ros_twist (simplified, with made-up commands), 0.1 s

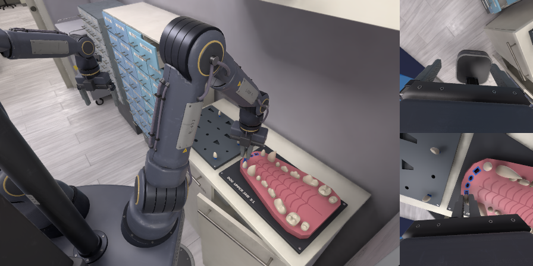R 311 -429 854, 0 0 -100, -34 -94 0, 10. L 456 134 955, 0 0 -100, 0 -100 0, 110. Base. Camera -257 -352 1454, 74 11 -66, 11 -99 -4

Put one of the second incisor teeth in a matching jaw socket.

right_twist: {linear: {x: -0.002, y: 0.000, z: -0.019}, angular: {x: 0.00, y: 0.00, z: 0.00}}
right_gripper: {position: 0.000}
left_twist: {linear: {x: 0.000, y: 0.000, z: 0.000}, angular: {x: 0.00, y: 0.00, z: 0.00}}
left_gripper: {position: 0.110}
cmd_vel: {linear: {x: 0.000, y: 0.000}, angular: {z: 0.00}}
